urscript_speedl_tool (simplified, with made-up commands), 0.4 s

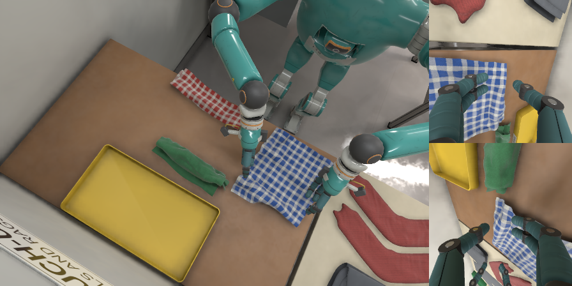R 149 782 189, 4 80 -60, 23 58 79, 37, tips 0 -28 145, 12 27 147, -12 27 147. L 337 784 85, -26 86 -44, -43 -51 -74, 42, tips 0 30 146, 12 -29 147, -12 -29 147. Base. Camera 1669, 6 95 32, 100 -7 0

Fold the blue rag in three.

right: speedl(in_tool([-0.091, 0.080, -0.044, 0.11, 0.31, 0.18]), a=5)
right: rq_move(186)
right: set_thumb([0.000, -0.009, 0.001])
right: set_index([0.000, 0.006, 0.002])
right: set_middle([0.000, 0.006, 0.002])
left: speedl(in_tool([0.010, -0.101, -0.062, -0.17, 0.01, 0.00]), a=5)
left: rq_move(167)
left: set_thumb([0.000, 0.000, 0.000])
left: set_index([0.000, 0.000, 0.000])
left: set_middle([0.000, 0.000, 0.000])
set_base([0.000, 0.000, 0.000])
